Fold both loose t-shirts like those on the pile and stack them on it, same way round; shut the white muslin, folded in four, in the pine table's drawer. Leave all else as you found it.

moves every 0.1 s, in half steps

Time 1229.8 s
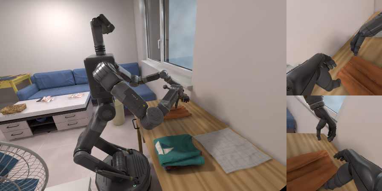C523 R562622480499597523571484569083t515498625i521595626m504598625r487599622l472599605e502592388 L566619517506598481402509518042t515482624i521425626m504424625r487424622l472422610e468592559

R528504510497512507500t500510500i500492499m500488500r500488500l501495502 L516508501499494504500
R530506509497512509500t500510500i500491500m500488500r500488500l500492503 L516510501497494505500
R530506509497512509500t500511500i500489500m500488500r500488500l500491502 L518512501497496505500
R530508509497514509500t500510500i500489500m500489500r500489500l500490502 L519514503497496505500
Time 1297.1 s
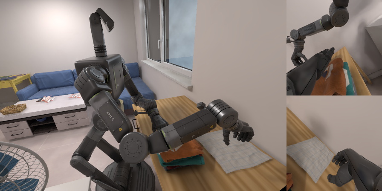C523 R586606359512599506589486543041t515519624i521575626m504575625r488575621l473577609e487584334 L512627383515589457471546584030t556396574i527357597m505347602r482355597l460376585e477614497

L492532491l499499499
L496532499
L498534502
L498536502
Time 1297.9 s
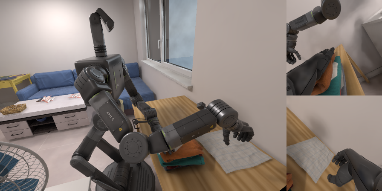C523 R586606360512599506589486543041t515519624i521575626m504575625r488575621l473577609e487584334 L512641381514589456472546584030t556396574i527357597m505347602r482355597l460376584e475615497

L500522502
L500520500
L498520500
L498516500
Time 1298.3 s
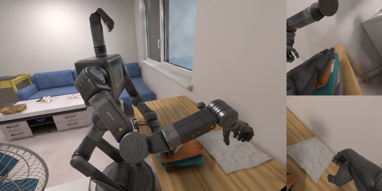C523 R586606360512599506589486543041t515519624i521575626m504575625r488575621l473577609e487584334 L512646381514589456472546584030t556396574i527357597m505347602r482355597l460376584e474615497

L498514502
L500512502
L498510502
L498508502
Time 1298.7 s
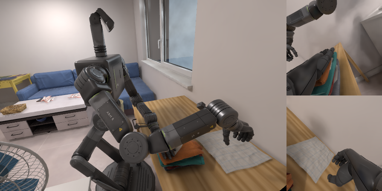C523 R586606360512599506589486543041t515519624i521575626m504575625r488575621l473577609e487584334 L512648381514589456472546584030t556396574i527356597m505347602r482355597l460376584e474615497

hold
hold
Ll501501501
Lr500501501
Ll501502501
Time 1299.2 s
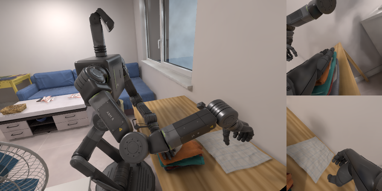C523 R586606360512599506589486543041t515519624i521575626m504575625r488575621l473577609e487584334 L512649381514589456472546584030t556396574i527356596m505347602r482355597l460376584e474615497

Ll500502502
Lt499500500i500501501l500502501
hold
Ll500501501
Ll500501502
Lt501500500
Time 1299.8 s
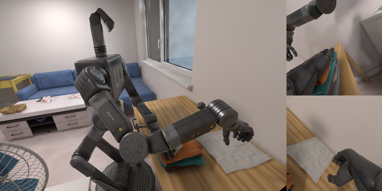C523 R586606360512599506589486543041t515519624i521575626m504575625r488575621l473577609e487584334 L512649381514589456472546584030t555396574i527357597m505347602r482355597l460378586e474615497

Ll500500501
hold
Li501500500l500499499
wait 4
Lt499500500
hold
Li500500501
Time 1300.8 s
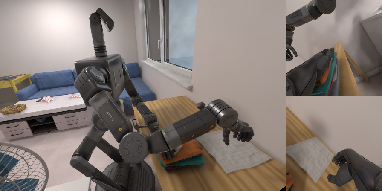C523 R586606360512599506589486543041t515519624i521575626m504575625r488575621l473577609e487584334 L512649381514589456472546584030t555396574i527356597m505347602r482355597l460377585e474615497

hold
Lt501500500i499501501
hold
Ll499500499
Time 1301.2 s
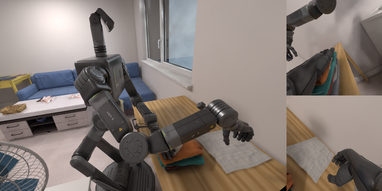C523 R586606360512599506589486543041t515519624i521575626m504575625r488575621l473577609e487584334 L512649381514589456472546584030t556396574i526357597m505347602r482355597l460377585e474615497

hold
hold
hold
Ll500500501
Lt499500500r499501501
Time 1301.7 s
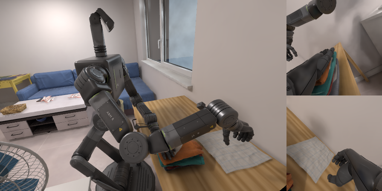C523 R586606360512599506589486543041t515519624i521575626m504575625r488575621l473577609e487584334 L512649381514589456472546584030t556396574i526357597m505347602r482355597l460377584e474615497

hold
Ll501501501
hold
Lt501500500
hold
Li501500500r501500500
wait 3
Lt499500500
hold
hold
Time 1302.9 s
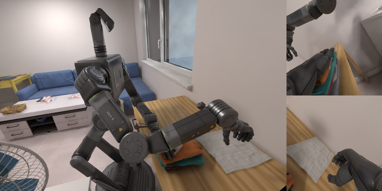C523 R586606360512599506589486543041t515519624i521575626m504575625r488575621l473577609e487584334 L512649381514589456472546584030t555396574i527356597m505347602r483355597l460377585e474615497

Li500501500
Li499501500
Lt501500500
hold
Li500500501l499500500
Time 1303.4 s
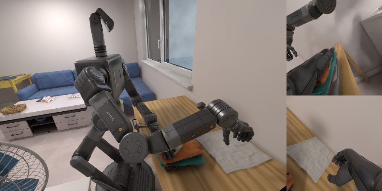C523 R586606360512599506589486543041t515519624i521575626m504575625r488575621l473577609e487584334 L512649381514589456472546584029t556396574i526357596m505347602r483355597l460377585e474615497

Li500501502
Li500500501
Lt499500500
hold
Ll500500501
hold
